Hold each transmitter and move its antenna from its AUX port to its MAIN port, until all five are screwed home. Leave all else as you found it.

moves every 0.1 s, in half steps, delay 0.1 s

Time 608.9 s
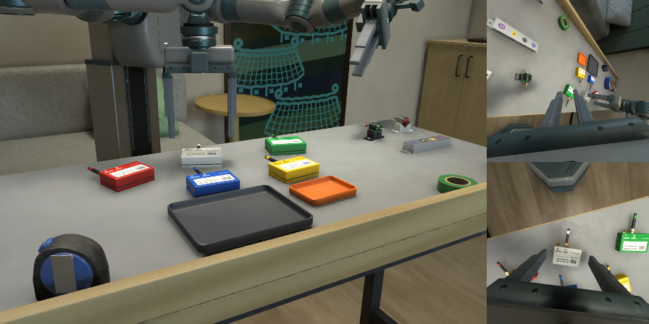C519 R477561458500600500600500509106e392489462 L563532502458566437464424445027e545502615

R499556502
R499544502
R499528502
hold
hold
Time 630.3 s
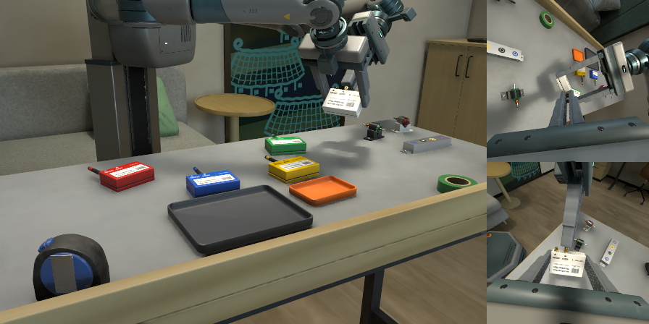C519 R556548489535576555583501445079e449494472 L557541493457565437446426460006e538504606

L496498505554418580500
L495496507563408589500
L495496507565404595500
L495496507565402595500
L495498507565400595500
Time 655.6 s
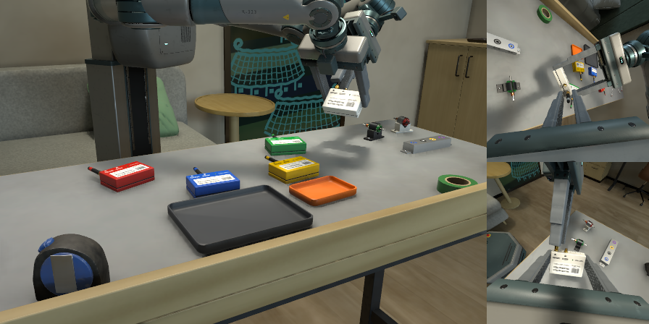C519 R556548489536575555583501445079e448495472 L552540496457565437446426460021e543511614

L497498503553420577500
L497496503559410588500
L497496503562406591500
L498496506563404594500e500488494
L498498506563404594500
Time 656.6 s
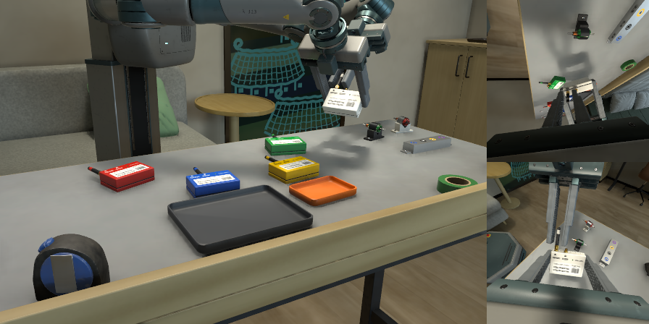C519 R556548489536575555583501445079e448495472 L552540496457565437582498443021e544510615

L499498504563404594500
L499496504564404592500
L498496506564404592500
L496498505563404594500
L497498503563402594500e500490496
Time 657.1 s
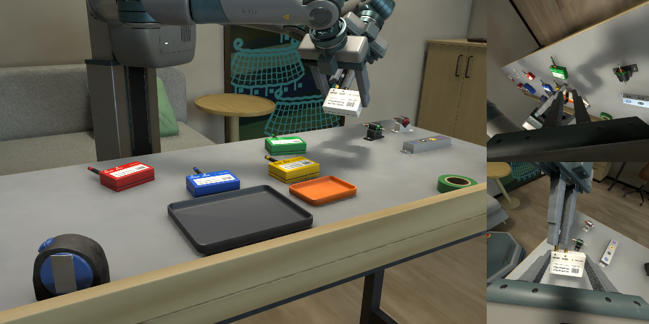C519 R556548489536575555583501445079e448495472 L552540496457565437576564514021e544508615

L497498503563402594500
L499496504565402595500
L499496504563402594500
L499496504563402594500
L497498503563404594500
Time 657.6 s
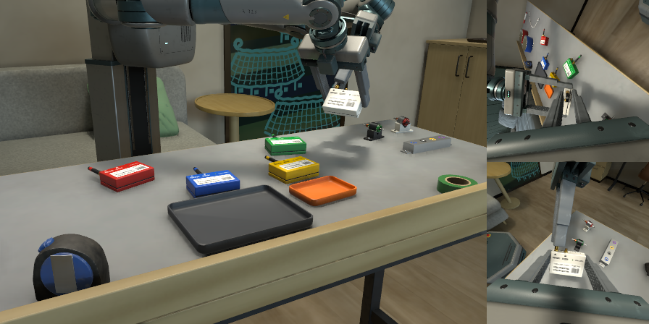C519 R556548489536575555583501445079e448495472 L552540496457565437498568573021e545507616

L496496505563404594500e498486493
L496496505563404594500
L499496504565402595500
L499498504565402595500
L499498504565402595500
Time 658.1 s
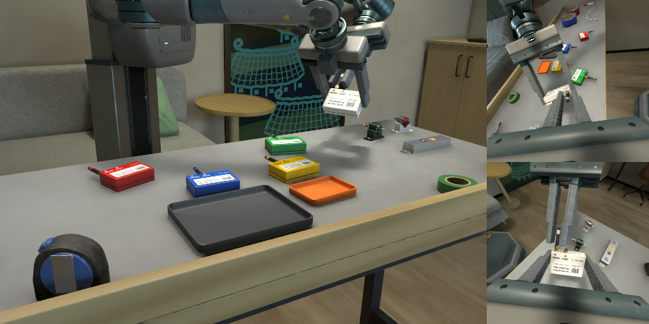C519 R556548489536575555583501445079e448495472 L552540496457565438422508562021e545505616

L499496504562406591500
L499496504549422574500e501488498
L499498504536444552478
L498498506521468529500
L498498506510484514500
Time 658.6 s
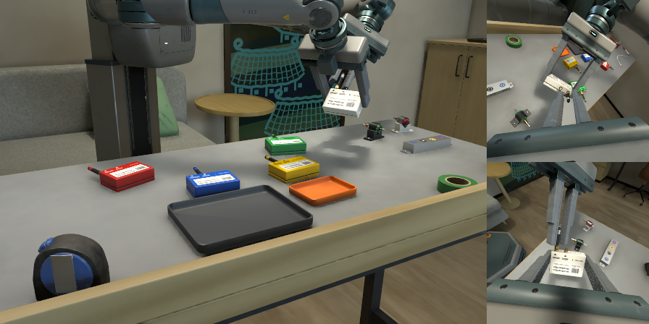C519 R556548489536575555583501445079e448495472 L552540496457565437416446502020e546503616

L499498504
L499498504499502497500
L499498504481530472500
L499498504461560443500
L499498504444582420500
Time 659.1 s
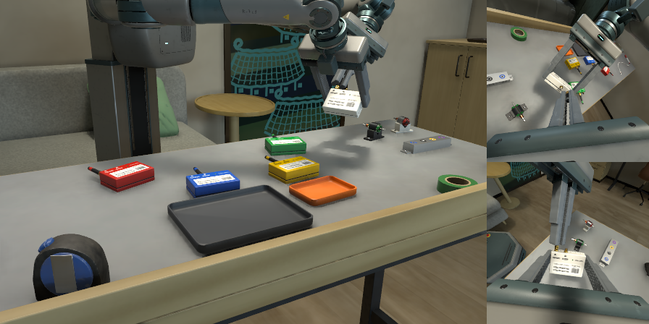C519 R556548489536576555583501445079e448495472 L552540496457565438417444499006e546503616

L499498504437592411500
L499498504435596405500
L499498504435598405500
R497496503500500500500 L499498504433600405500e492502488
L499498504433600405500
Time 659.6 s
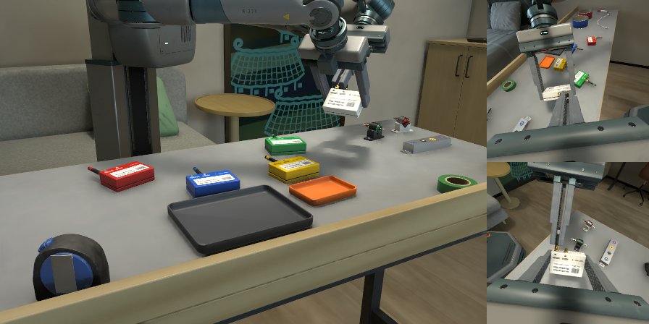C519 R556548489536576555583501445079e449495472 L552540496457565437422507562006e545506616

L499498504434600403500
L499496504434598403500
L499496504434598403500
L499498504433600405500
L499498504433600405500
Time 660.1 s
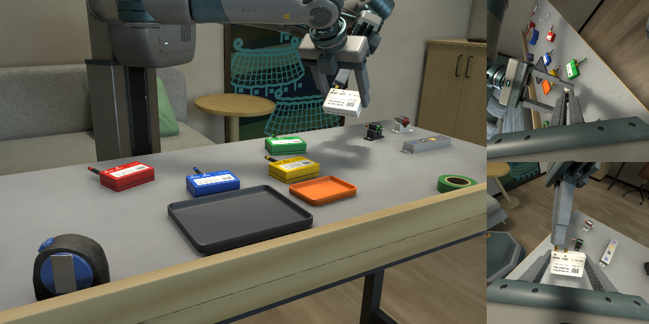C519 R556548489536576554583501444079e448494472 L552540496457565437499569572006e545507616

L499498504433600405500
L499496504434598403500
L499496504434598403500e496498492
L499496504434598403500
L499498504435598405500
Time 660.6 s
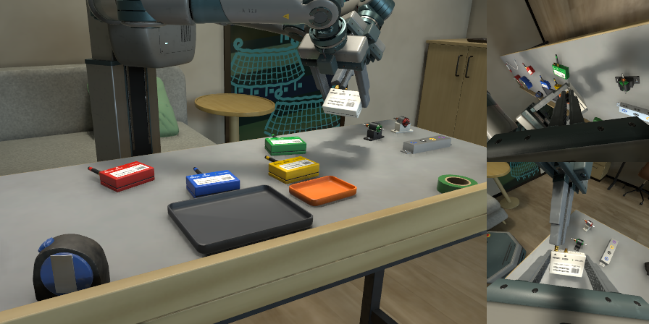C519 R556548489536576555583501444079e448494472 L552540496457565437577562511006e544509615

L499498504435600405500
L499498504435600405500
L499498504433600405500
L499496504433598405500
L499496504433598405500e496500494
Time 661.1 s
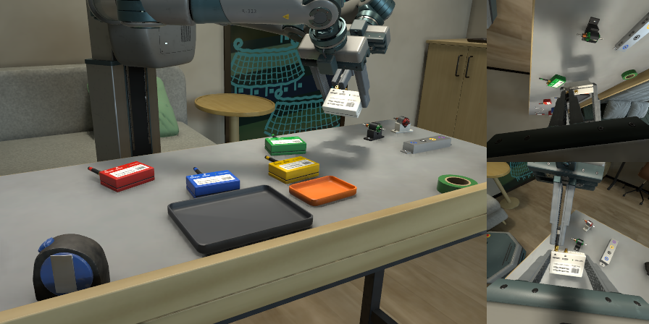C519 R556548489536576555583501444079e448495472 L552541496457565438579494439006e543510614

L499496504433598405500
L499496504434600403500
L499496504434600403500
L499496504433600405500
L499498504437594411500
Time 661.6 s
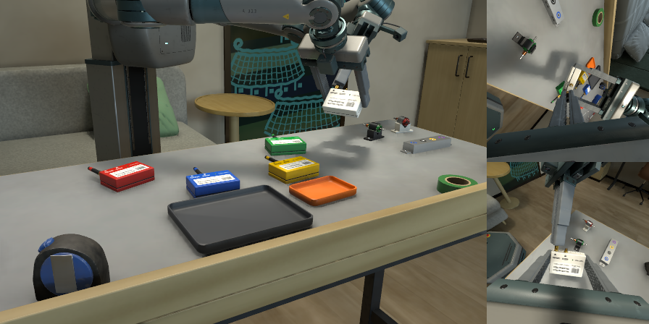C519 R556548489536576555583501444079e448495472 L552540496457565438503432427006e543510614

L499498504454568434500
L499498504474540461500
hold
L498496506496506494500
hold
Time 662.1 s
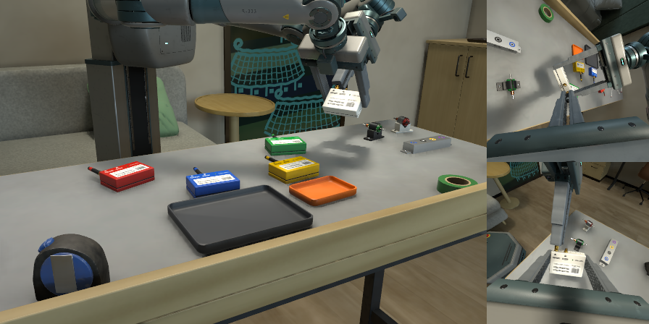C519 R556548489536576555583501444079e448495472 L552540496457565438447426459006e543511614

hold
hold
L499498504500500500515
hold
hold
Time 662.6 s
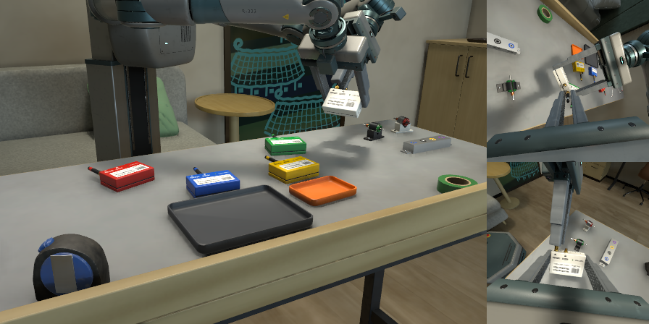C519 R556548489536576555583501445079e448495472 L552540496457565437446426460022e543511614

hold
L497496503502496505500
L497496503519472528500e496488494
L497498503537442556500
L499498504553420577500
L499498504559408588500
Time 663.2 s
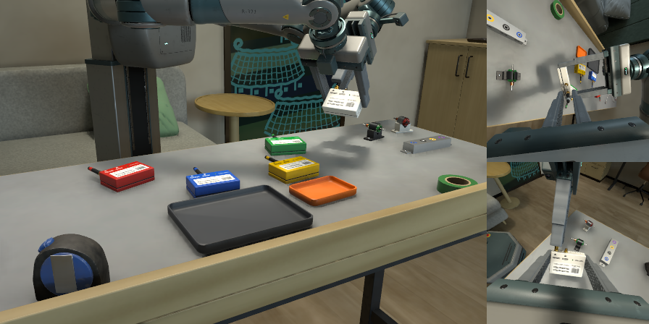C519 R556548489536576555583501445079e448495472 L552541496457565437467424444021e543511614

L499496504562406591500
L499498504564404592500
L499498504564404592500e496488492
L499496504565404595500
L498496506565402595500
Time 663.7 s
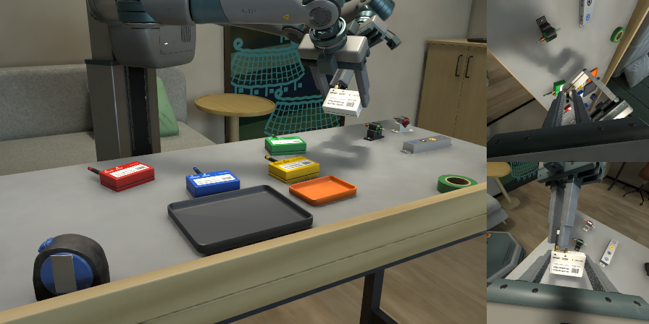C519 R556548489536576555583501445079e448495472 L552541496457565437552462424021e543510614

L498496506563402594500
L499498504564404592500
L499498504563404594500e498488493
L499496504563404594500
L499496504565402595500
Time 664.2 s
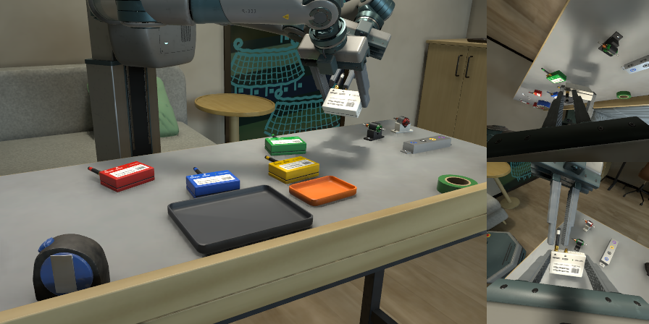C519 R556548489536576555583501445079e448495472 L552541496457565437590536475021e544509614

L498496506565404595500
L496498505565404595500
L497498503563404594500
L497498503563402594500e500492496
L499498504563402594500
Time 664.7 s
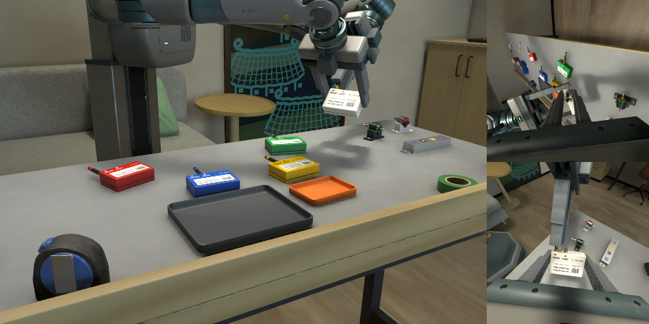C519 R556548489536576555583501445079e448495472 L552540496456565437542576550021e544508615

L498496506564402592500
L496496505563404594500
L497496503565404595500
L499498504565404595500e495488492
L499498504565402595500
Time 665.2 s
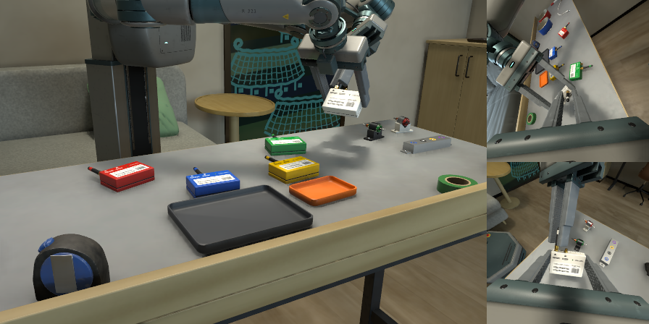C519 R556548489536576555583501445079e448494472 L552541496457565437454544577021e545507616

L499496504563402594500
L499496504563402594500
L499496504563402594500
L497498503562406591500e496484492
L497498503551424574500
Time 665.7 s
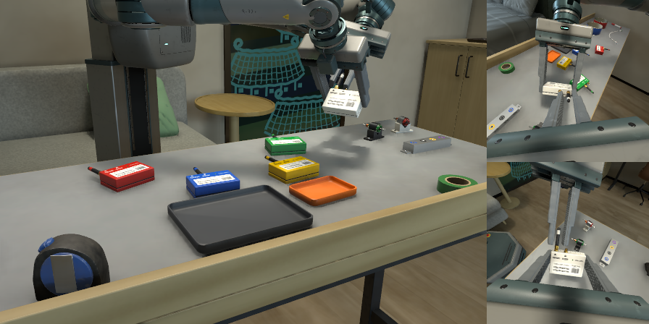C519 R556548489536576555583501445079e448495472 L552541496457565437410470531021e545505616

L499498504536444552478
L498498506520468531500
hold
L500498504504494506500
L500496504499502497500
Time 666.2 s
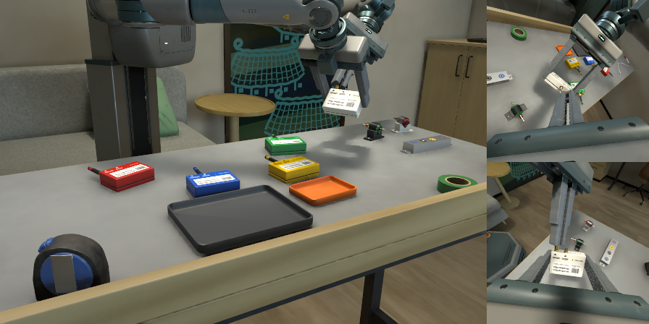C519 R556548489536576555583501444079e448495472 L552541496456565437420441495006e546503616

L499496504481528472500
L499496504459558442500
L499498504444582420500
L499498504438594409500
L500498504435598405500
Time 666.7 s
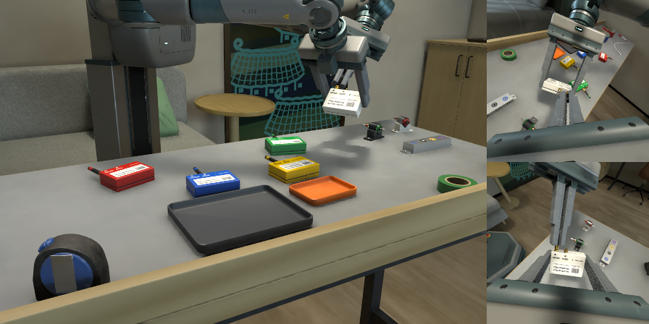C519 R556548489536576555583501444079e448495472 L552540496457565437410469530006e545504616

L499498504433598405500
L499498504433598405500e493508489
L499496504433598405500
L500496504434600403500
L499496504434600403500
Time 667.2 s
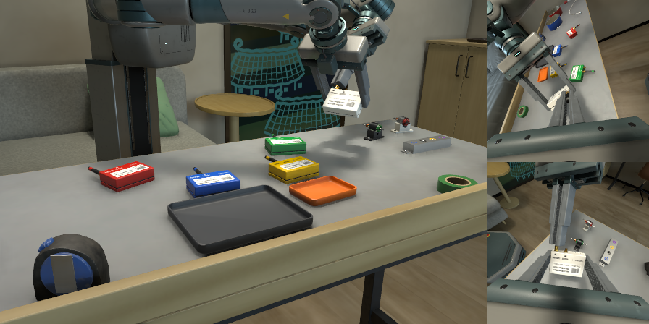C519 R556548489536576554583501444079e448494472 L552541496457565437454544577006e545507616

L499496504434600403500
L499498504433598405500e495502492
L500496504433598405500
L500496504433598405500
L500496504433598405500
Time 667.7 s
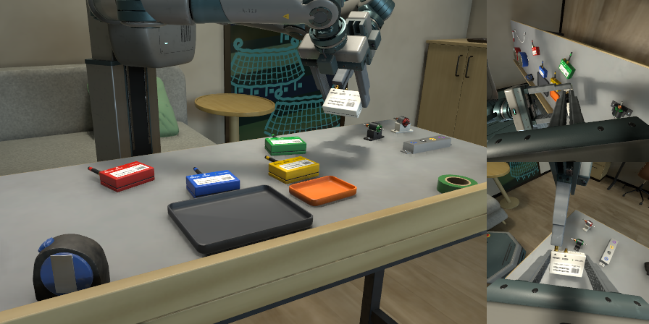C519 R556548489536576554583501444079e448494472 L552541496457565437544576548006e544508615

L499496504434598403500
L499498504434598403500
L499496504434600403500
L499496504433600405500e493496489
L499496504433600405500
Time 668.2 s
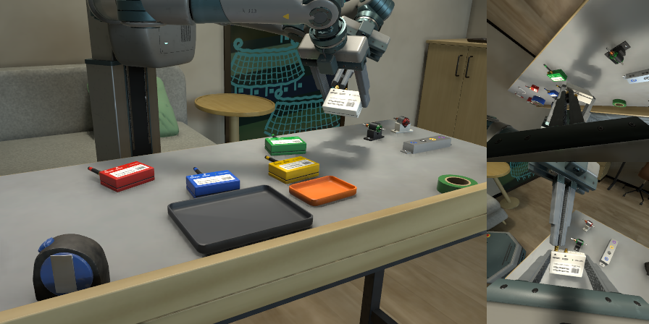C519 R556548489536576555583501444079e448494472 L552541496457565437590533471006e544510615

L499496504433598405500
L500496504433598405500
L499496504433598405500
L499496504434598403500
L499496504434598403500
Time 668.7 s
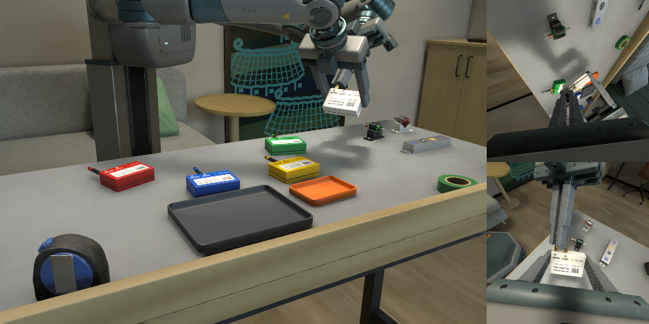C519 R556548489536576555583501444079e448494472 L552541496457565437548457423006e543510614

L499496504434600403500
L499496504433600405500e495492490
L499496504438596409500
L500496506453570431500
L499494508
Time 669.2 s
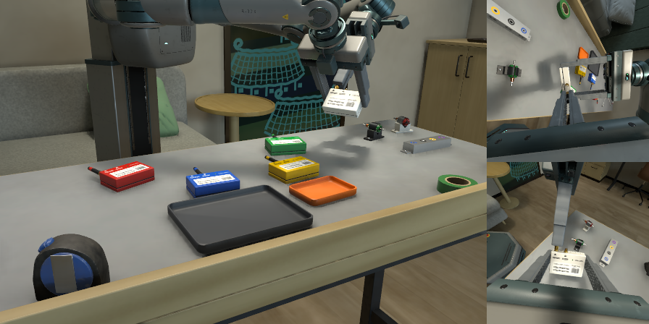C519 R556548489536576555583501444079e448495472 L552541496457565438460424449006e543510614

hold
hold
hold
L500496506
hold
hold
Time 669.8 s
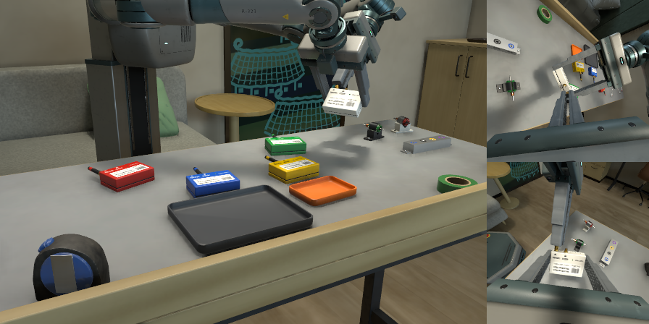C519 R556548489536576555583501444079e448495472 L552540496457565437446426461006e543511614

L500496506500500500521
hold
hold
hold
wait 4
L504488512
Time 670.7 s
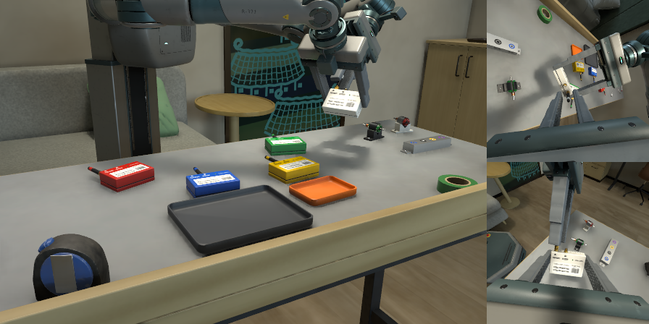C519 R556548489536576555583501445079e448495472 L553540497457565437446426461027e543510614

L515470529
R491498501498498499500 L529454543501498503500
R478500496493494502500 L539446551504494506500
R454502485489490502500 L539454540507490511500
R426506475482484504500 L532470523510486514500
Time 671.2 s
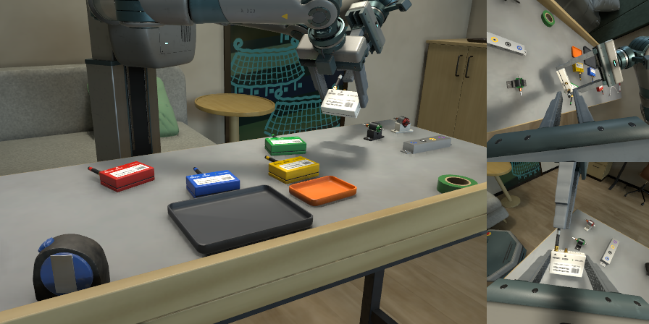C519 R554548489535577554584500446079e448495472 L557534502457565437448425459027e546508618

R400510465476478506500 L522486504511484517500
R382514456469472508500 L515494495512482515500
R370516454467470509500e428474475 L513498494510484514500
R366516453467468509500 L511500498508486512500
R362514451467468509500 L507498498505490508500
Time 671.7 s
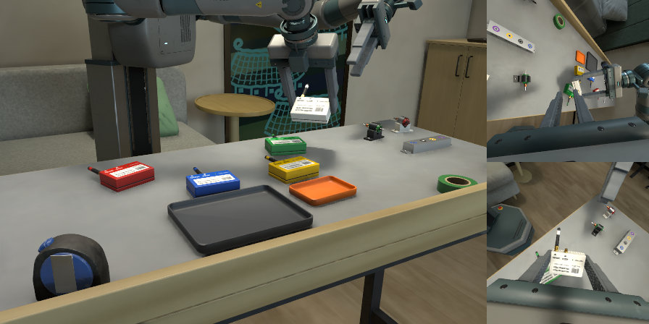C519 R534551481524587544592495460079e435491467 L562532502457565437460424448027e546504616

R363514449466468511500
R362514447464468510500
R364514447464468510500 L499498504
R364514447464468510500
R364514447464468510500e411494493
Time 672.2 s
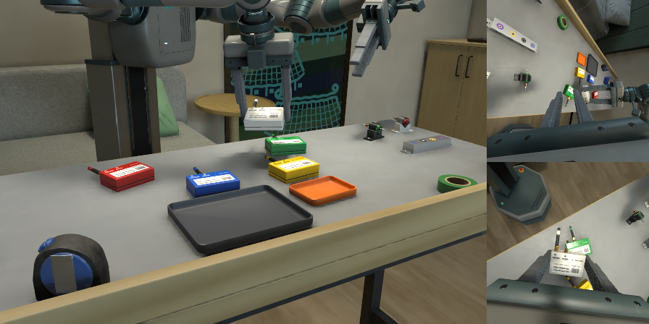C519 R507555470511596525598493483079e417488463 L563532502457565437464424446027e544502614

R368516449467468509500e408496496
R373518451467470509500e411500499
R388532456471474509500e423506501
R413548465478480507500
R442562478485486505500
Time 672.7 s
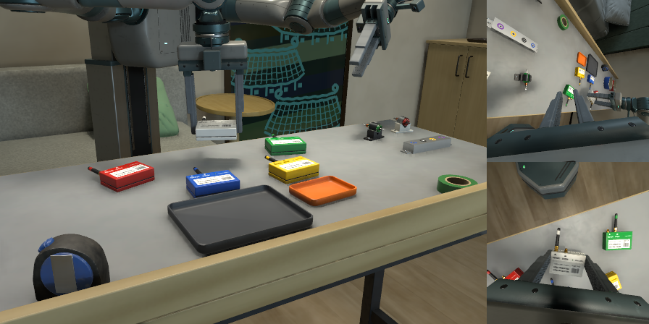C519 R483560460502600505600497504079e397488462 L563532502457565437464424446027e545502614

R466566489
R484558496
R494546500
R497532501
hold
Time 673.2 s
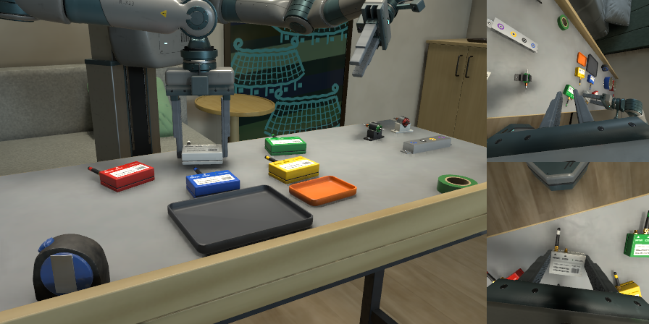C519 R477571458500600500600500509079e392491462 L563532502457565437464424446027e545502614

R499506504498500499500
R499502504
hold
hold
R499502502500500500527
hold
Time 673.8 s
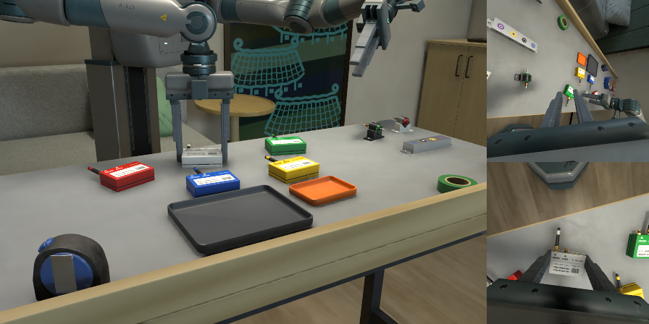C519 R477573458500600500600500509079e392492462 L563532502457565437464424446027e544502614

R499502502
hold
R499492504
R499466504
R500436500
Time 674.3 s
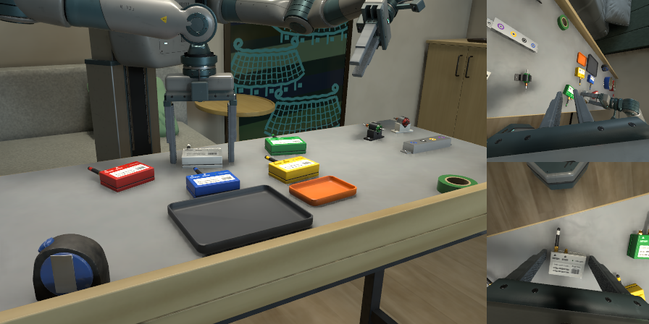C519 R477573458500600500600500509106e392492462 L563532502457565437464424446027e545502614

R503406486500496500500
R506396466500490500500
R513420430500480500500
R520456399500472500500e541480498
R522488382500468500500e555490497 L499498504
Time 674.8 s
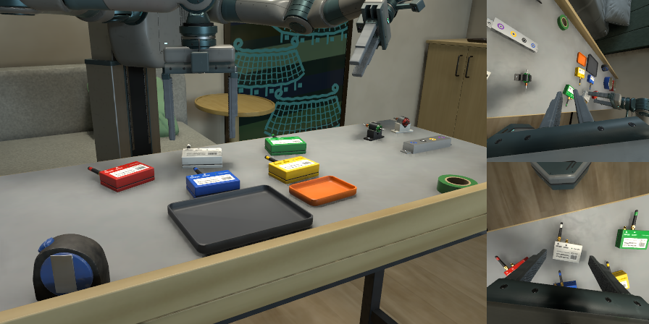C519 R478558453501600500599499513106e393488462 L563532502457565437464424446027e545502614

R523502381498468499500
R521508391498470499500
R518508404497474501500
R515508425497480501500
R511506440496484500500
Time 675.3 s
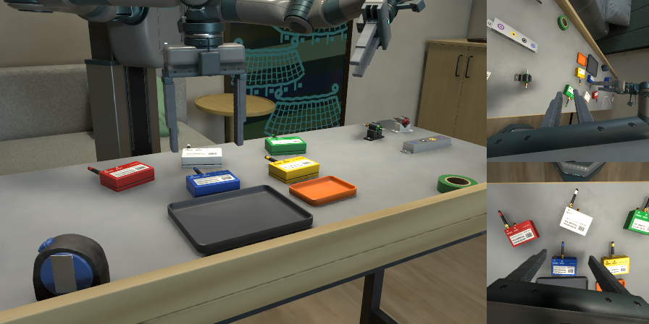C519 R482558431501600501594499533106e402487462 L563532502457565437464424446027e545502614

R508502462496490499500
hold
hold
hold
hold
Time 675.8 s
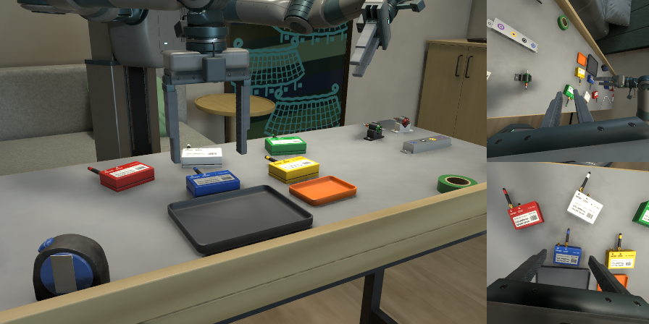C519 R484559422501600500592499540106e407488462 L563532502457565437464424446027e545502615

hold
hold
hold
R501498503
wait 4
R499518504
R499538504
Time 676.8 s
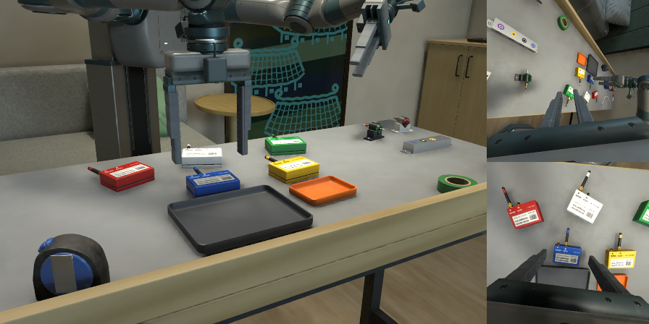C519 R484559422501600500592499540106e407488462 L563532502457565437464424446027e545502614

R497556503
R497560503501498503500
R497554503
R499542504e515514499
R499526504e511508500
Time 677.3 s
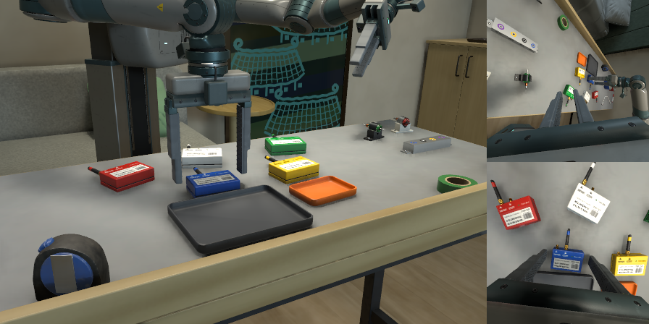C519 R484569422500600500591500541106e409492462 L563532502457565437464424446027e545502614

Re508504501
hold
R499498504500500500460
R499498502500500500460
R497498501500500500461
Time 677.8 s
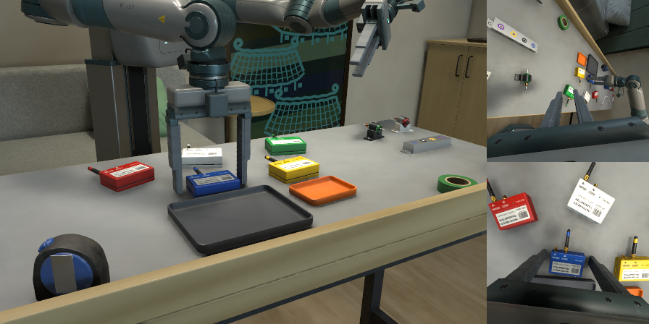C519 R484573423500600500591500541104e409493462 L563532502457565437464424446027e545502615

hold
hold
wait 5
R497476503
R500452506500502500500
R513422518503506499500
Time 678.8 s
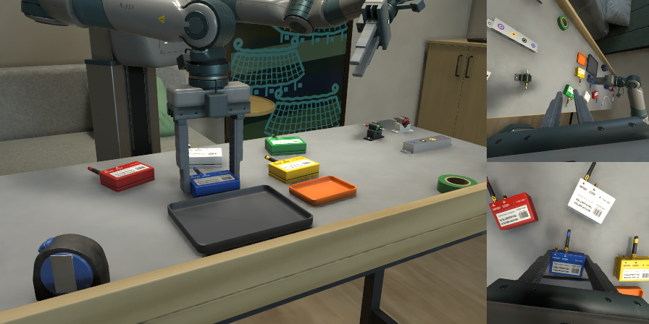C519 R484572422499600500591500541079e409493462 L563532502457565437464424446027e545502614

R532404533509512499500
R559416560518522498500e553470507
R580440583524532498500
R598462598530538498500
R604474605532542499500
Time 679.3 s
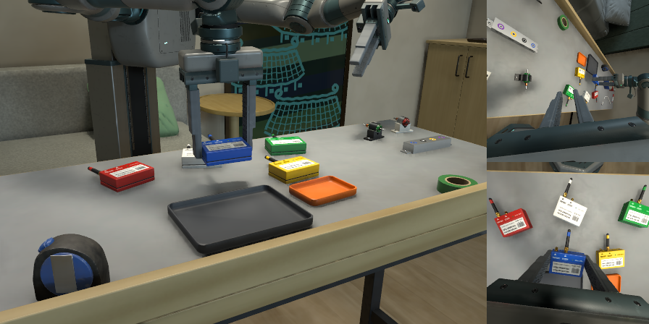C519 R491558430501600508595497531079e414488462 L563532502457565437464424446027e545502615

R607480608532542499500
R608482611533544497500e581508517
R610482611533542497500e578506520
R611482609533544497500
R611480609533542497500
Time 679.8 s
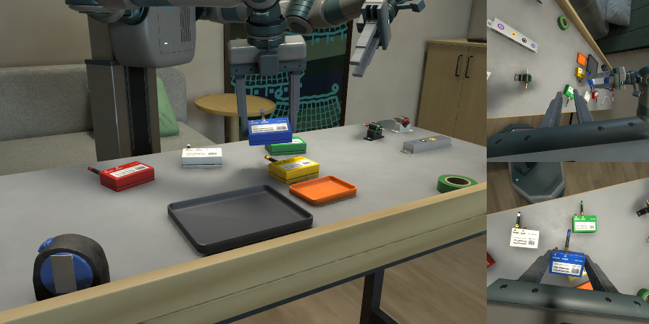C519 R512555450507596528600492501079e429488465 L563532502457565437464424446027e545502614

R612480607533544497500
R612480607534544495500
R610482607533542497500
R604482600531540497500e553520519
R598482594529538496500e549518518
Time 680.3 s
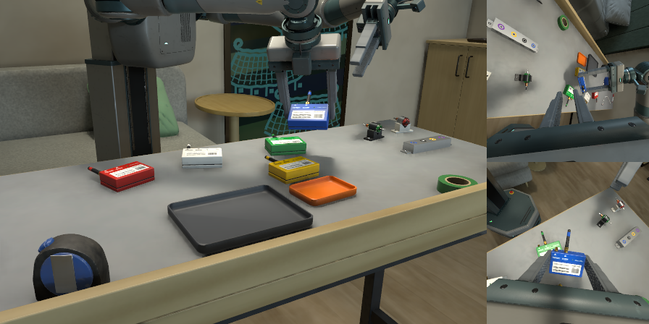C519 R535551471519587545595494470079e441491469 L563532502457565437464424446027e545502615

R585484581525534496500e539514516
R574484570522530498500e537512516
R558488556518524498500
R547488545515518499500
R529492530
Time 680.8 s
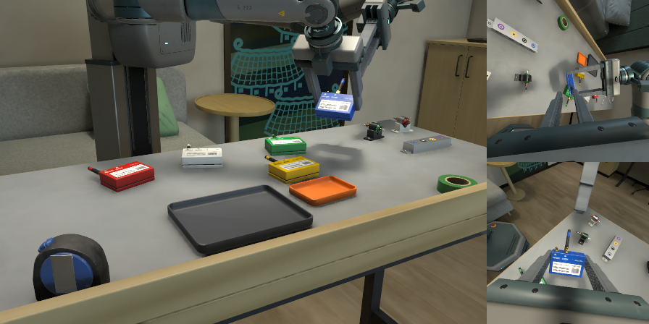C519 R552549486532578554586500449079e447493471 L563532502457565437464424446027e545502615

R515494516505506498500
hold
hold
hold
hold
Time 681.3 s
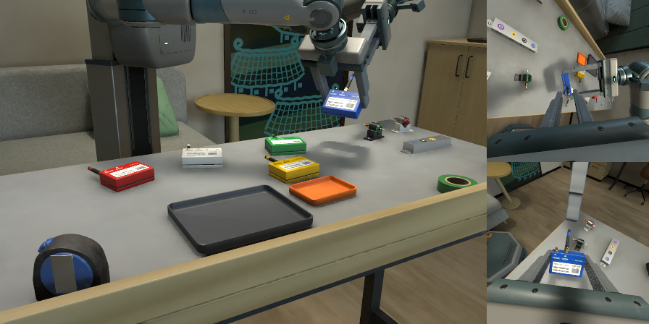C519 R556548489535576555583502445079e449494472 L563532502457565437464424446027e545502614

hold
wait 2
L491508497
L483520487499500502500
L475532476
L471536470
